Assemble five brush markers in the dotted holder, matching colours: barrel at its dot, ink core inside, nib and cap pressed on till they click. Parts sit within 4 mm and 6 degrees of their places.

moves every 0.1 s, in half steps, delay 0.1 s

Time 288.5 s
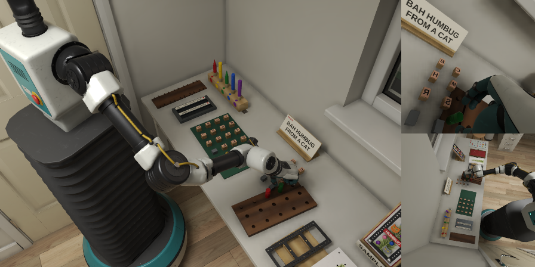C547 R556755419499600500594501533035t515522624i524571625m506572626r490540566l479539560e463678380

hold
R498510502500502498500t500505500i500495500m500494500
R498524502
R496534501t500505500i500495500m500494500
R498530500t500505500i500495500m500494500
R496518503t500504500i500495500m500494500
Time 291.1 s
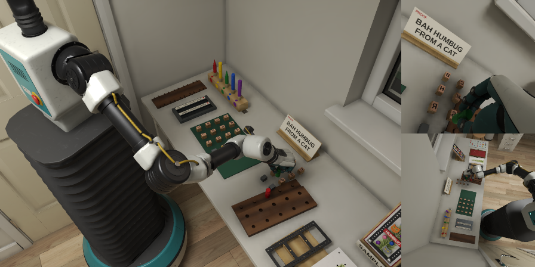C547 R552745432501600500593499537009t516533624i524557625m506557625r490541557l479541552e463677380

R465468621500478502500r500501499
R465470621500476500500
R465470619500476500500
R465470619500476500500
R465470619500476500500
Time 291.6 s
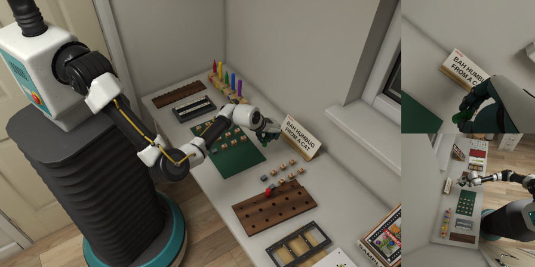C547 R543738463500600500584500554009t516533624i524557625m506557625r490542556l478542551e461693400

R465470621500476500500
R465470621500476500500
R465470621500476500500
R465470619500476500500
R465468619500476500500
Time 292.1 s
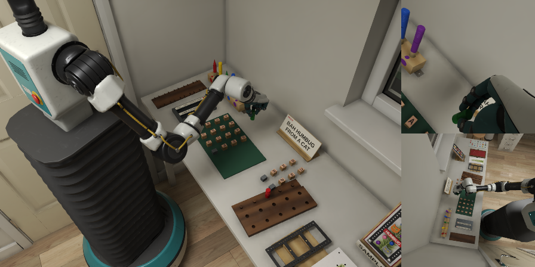C547 R535731494500600500571500571009t516533624i524557625m506557625r490542556l478542551e457702430

R464470617500476500500
R464470617502476500500
R464470617502476500500
R464470617500476500500
R463468620500476500500
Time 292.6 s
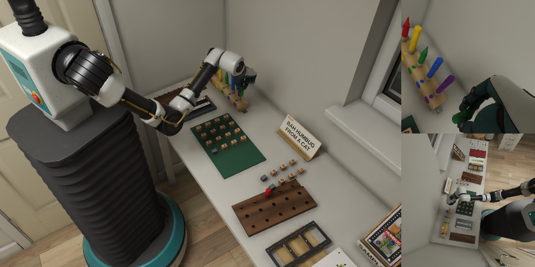C547 R526724524500600500554500584009t516533624i524557625m506557625r490542556l478542551e454697459

R463468620500478500500
R464470617500480500500
R464474617500484500500
R466488605502488500500t500513495i499493497r499501500
R472510583
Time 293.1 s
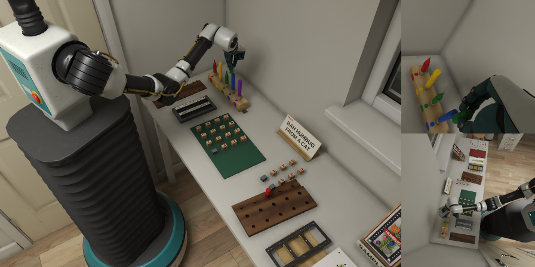C547 R518718555499600499538501593009t516533624i524557625m506557625r490542556l478542551e452682482

R482530553502496500500
R491536526
R497528505500500498500
R498514498
hold
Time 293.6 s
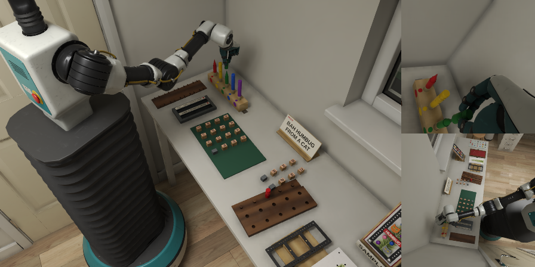C547 R515725564500600499535501594009t515533624i524556625m506557625r489543556l478542551e452678486

hold
hold
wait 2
R496496499
hold
hold
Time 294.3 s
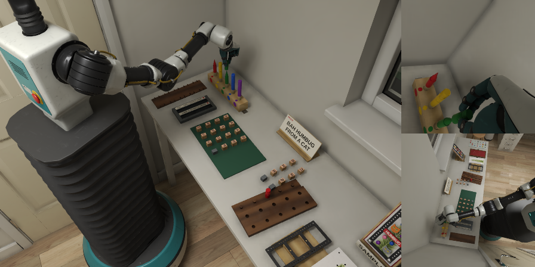C547 R515725564500600500536500593009t515533624i524556625m506557625r489543556l478542551e451678486

hold
R496498501502500498500
R496500501501500496500
R496502501501500496500
R498502502499500496500
R498508500
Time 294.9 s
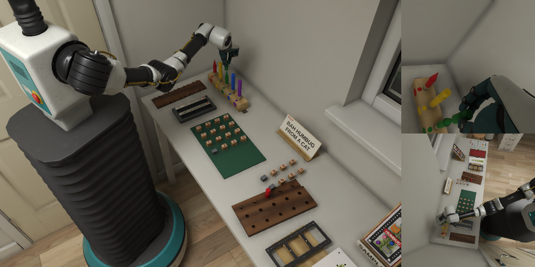C547 R515727565502600500536499593009t515533624i524556625m506557625r489543556l478542551e450679486

R498510500
R496516499
R498518498
R496524499
R498526500
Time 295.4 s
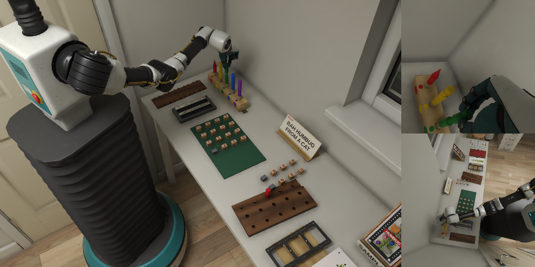C547 R515732565503600500536499593009t515533624i524556625m506557625r489543556l478542551e451679486

R498524500
R498518498
R496510499
hold
Rt502513496
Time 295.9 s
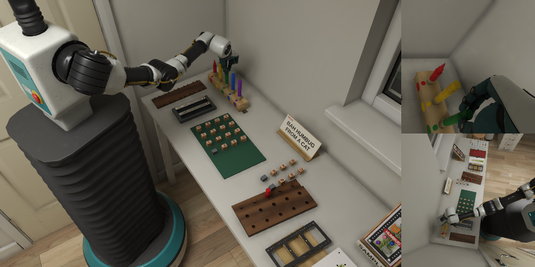C547 R515736565503600500536499593009t515533624i524556625m506557625r489543556l478542551e451679486

hold
hold
Rt501507498i499497499m500496498
R498494498t499500500i500499500m500500501
Rt499498500i500502500m500502500
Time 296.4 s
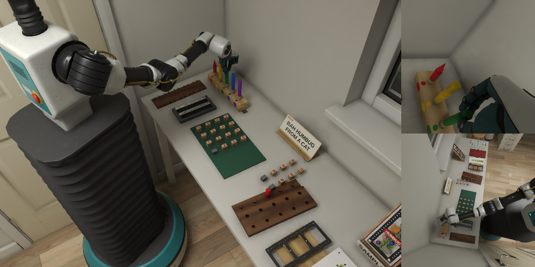C547 R515736565503600500536499593010t515532624i524557625m506558626r489543556l478542551e451679486

R498492498t500496500i500504500m500504500
R498478498t500490500i501513500m500513499r500499502l500499501
R497462496t500489500i500514500m500514499r500498504l501497503
R501444484502502500500t500494500i499509500m500509500r500499503l501498505
R503438463500506500500t500499500i499503500r500499506l500499503
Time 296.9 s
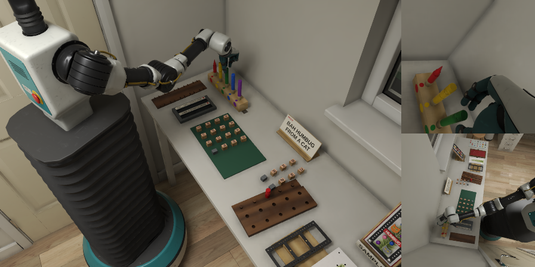C547 R515730563503600500536499593035t515521624i524571625m506572625r490541560l479539554e450681485

R511454431500512500500m500499500l500500502
R515478403500518500500m500499500r500499505l500500502
R520504386500524500500r500500502
R521514380500532500500r500500502l501500502
R520520378500540502500l501500502
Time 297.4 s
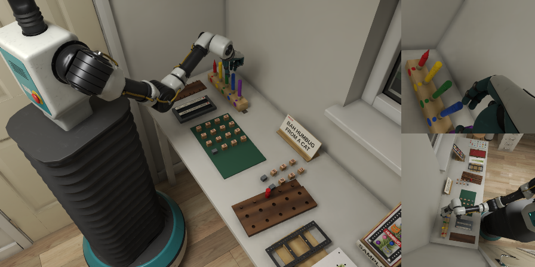C547 R520726539503600500552498585034t515522624i524571625m506571625r490540565l478539557e447695469

R521518380500542502500
R521518380498542500500l500500502
R519520380498542500500
R519520380500544500500
R521520380500544502500
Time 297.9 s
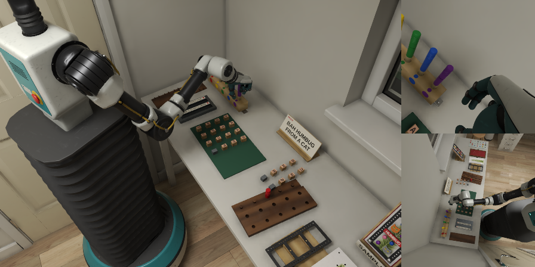C547 R525732508502600500580498560034t515522624i524571625m506571625r490540566l478539560e446706445

R520518378500542502500
R521518380500542500500
R521518382500542500500
R521520382500544500500
R521520380500544500500
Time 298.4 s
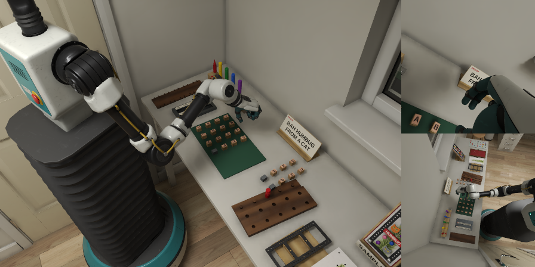C547 R531737477501600500597499525034t515522624i524571625m506571625r490540566l478539560e448706418

R521520380498544502500
R521518382500542502500
R521518380500542500500
R520520378500542500500
R521518380500542500500
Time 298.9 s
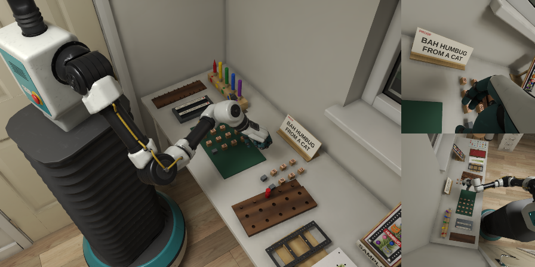C547 R537743446500600500599500488034t515522624i524571625m506571625r490540566l478539560e452695393

R521520380500536500500
R521520383500530500500
R519526392498520500500
R516532409498512500500
R509534443500506500500
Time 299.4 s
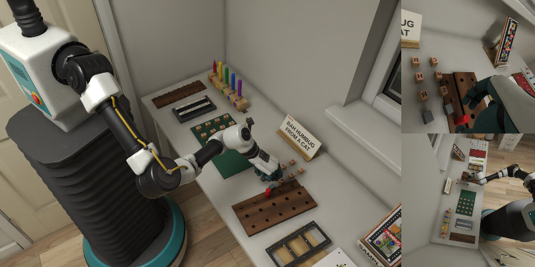C547 R542751415500600500594500465034t515522624i524571625m506571625r490540566l478539560e457679376

R505532473
R501518494
R498506500
hold
hold
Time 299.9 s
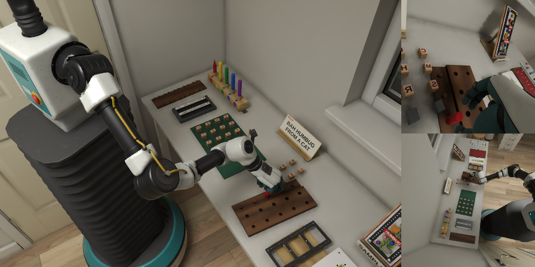C547 R543755413500600500593500465034t515522624i524571625m506571625r490540566l478539560e455681377

hold
hold
R501496504
hold
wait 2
R498512502t500504500i500496500m500495500
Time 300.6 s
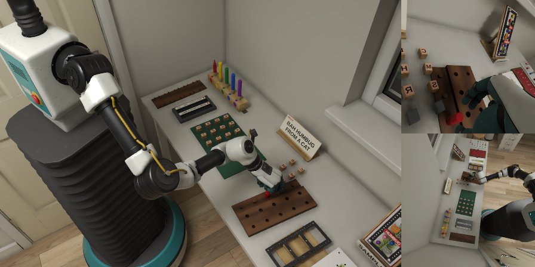C547 R543755413500600500594500465034t515522624i524571625m506571625r490540566l478539560e455681377

R498526502
R498536502500502500500t500504500i500496500m500495500
R498532502t500504500i500496500m500495500
R498520502498500500500i500496500m500495500
Rt500503500i500496500m500495500
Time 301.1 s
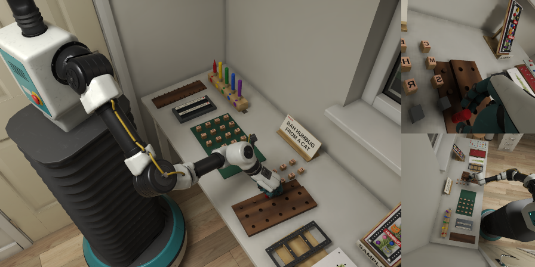C547 R543763414500600500593500464020t515528624i524564625m506562625r490540566l478539560e453689383

R500498502500500500500t500504500i500496500m500495500
Ri500496500m500495500
Rt500504500i500495500m500495500
Rt500504500i500495500m500497500
R498496502t500499500i500495500m500500499
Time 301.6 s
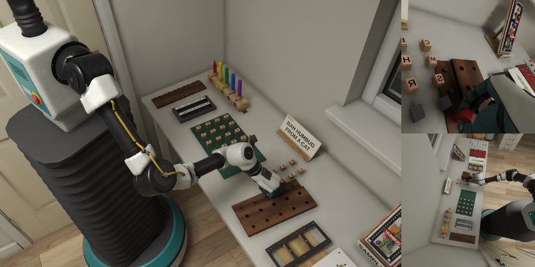C547 R543762413500600500593500464012t515531625i524559625m506558626r490540566l478539560e453689383

Rt500502500i500499500m500498499
Rt500508498i499498499m500495498r500500499l501500499
Rt501513496i499497498m500493497r500500497l501500497
hold
Ri499495499r500500497l501500497
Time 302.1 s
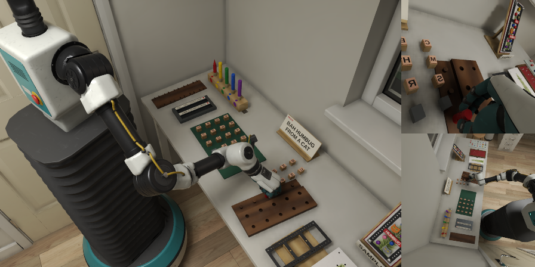C547 R543762414500600500593500464010t515533624i524558625m507557625r490540564l479539557e453689383

Ri499494498r500500497l501501497
R498488502t501511497m499493497
R498474500r500500497l500500498
R498462511t501512497r500501497l500500498
R497460527500498500500m500493498l500500498
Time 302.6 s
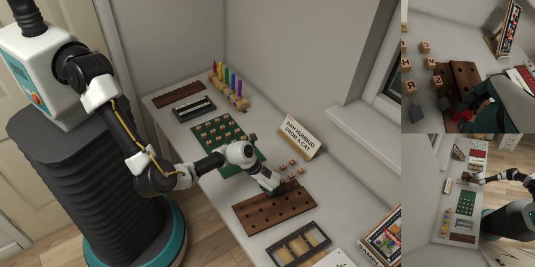C547 R543759414500600500593500464009t515532624i524557625m506556625r490540560l479540554e454686381

R495458556500494500500r500501497l500501498
R493458585500486500500
R491456608500478500500
R489458617500468500500r500501499l500501499
R489458618500462500500
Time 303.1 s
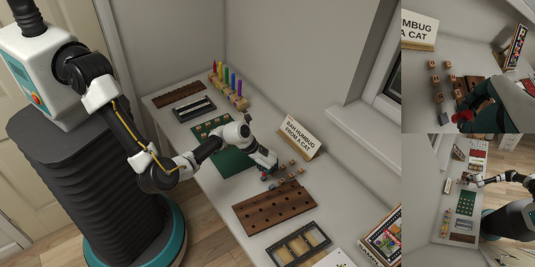C547 R541748435500600500598500478009t516532624i524557625m507556626r490541557l478541552e454692389

R489458618500458500500
R489458618500456500500
R489458617500456500500
R489458618500456500500
R489458618500458500500
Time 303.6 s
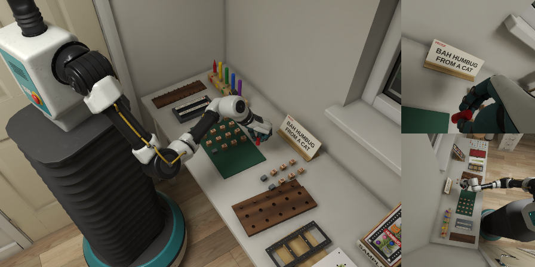C547 R539738465500600500599500516009t516532624i524557625m507556626r490542556l478541551e454701409

R489458618500458500500
R489458618500456500500
R489458617500456500500
R489458617502456500500
R487458617502458500500
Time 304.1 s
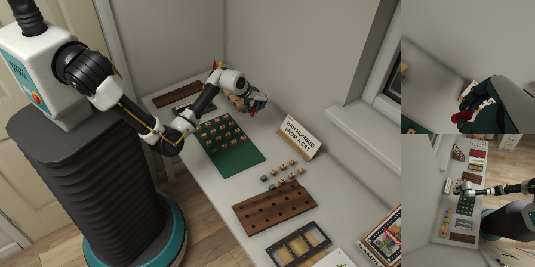C547 R536728496500600500585500552009t516532624i524557625m507556626r490542556l478541551e456702435

R487456617500462500500
R488458613500470500500
R490460602500480500500
R490468584502488500500
R492474561
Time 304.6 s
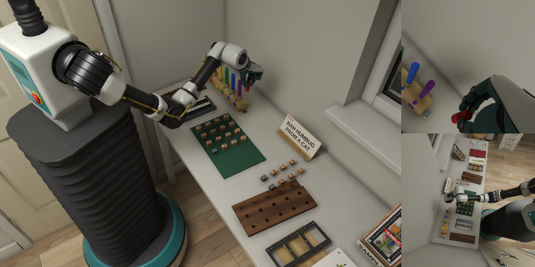C547 R534719525499600500570501571009t516532624i524557625m507556626r490542556l478541551e458694460

R495484534500498498500
hold
hold
hold
hold
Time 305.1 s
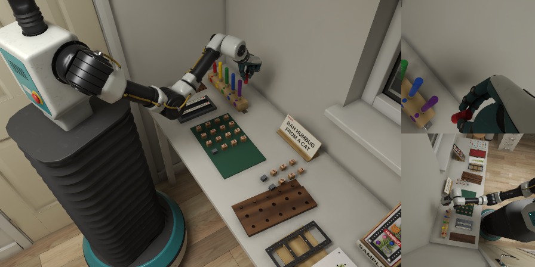C547 R534718527500600500570500571009t516532624i524557625m507556626r490542556l478541551e457693464

hold
hold
R496498499
hold
R496496499
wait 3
B500500504
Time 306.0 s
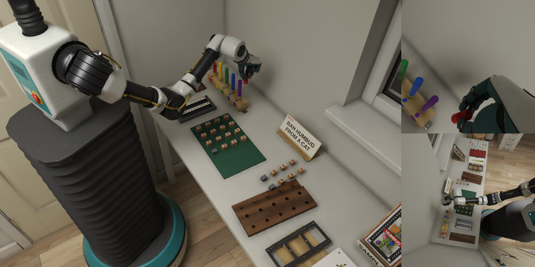C547 R534718527500600500570500571009t516532624i524557625m507556626r490542556l478541551e457693464

B502499515
B505497531
B508495546
B510495558
B511495565
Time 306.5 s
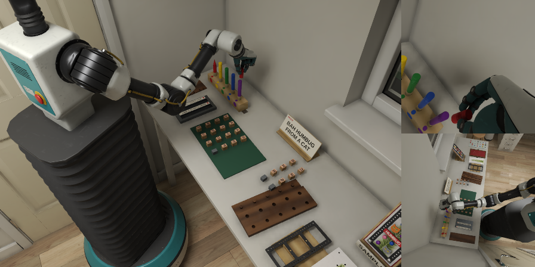C547 R528717544500600500562500579009t516532624i524557625m507556626r490542556l478541551e459693475

B511494568
B510494567
B510495561
B508496551
Rt500513496i499496499m499493496r500501499 B506497538
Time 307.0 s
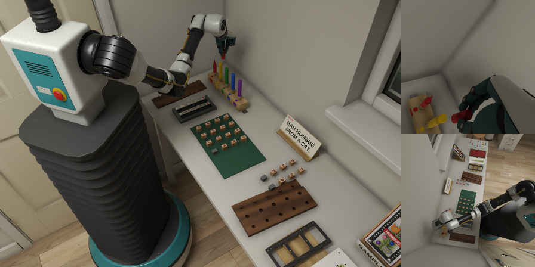C547 R508718581500600500541500591009t516532624i524557625m507556626r490542556l478541551e458693496

B503498522
hold
hold
Ri499495498
Rt500513496m500492497
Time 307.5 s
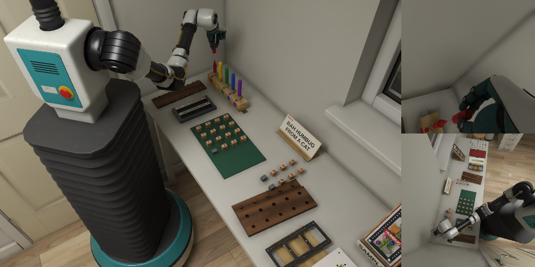C547 R502718588500600500536500593009t516533624i524558625m506556626r490543556l478541551e457693499

hold
Rt500514496
Ri498494498
Rm499492496
hold
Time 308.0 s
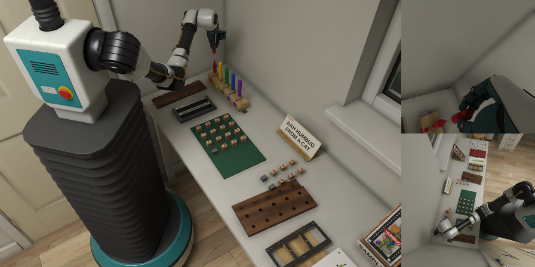C547 R502718588500600500536500593009t515533624i524558625m506557626r490543556l478541551e457693499

Rt501515495m500491495
hold
R498502500
R496518501
R494530501
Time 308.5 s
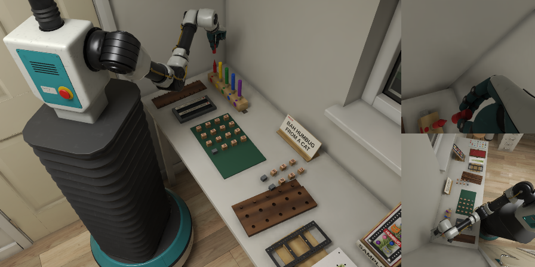C547 R502718588500600500536500593009t516533624i524558625m507556626r490543556l478541551e457693499

R494536501
R496528501
R496514499502500500500
hold
hold
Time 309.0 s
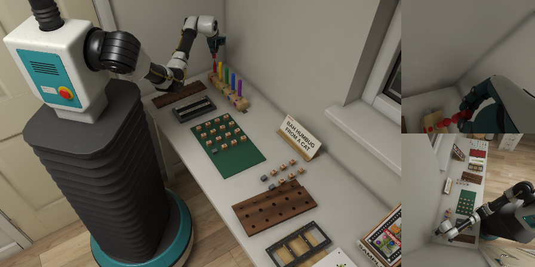C547 R502726589500600500536500593009t516533624i524558625m507556626r490543556l478541551e456694498

hold
R498500500
R498504500498500498500
R498508500
R498512498
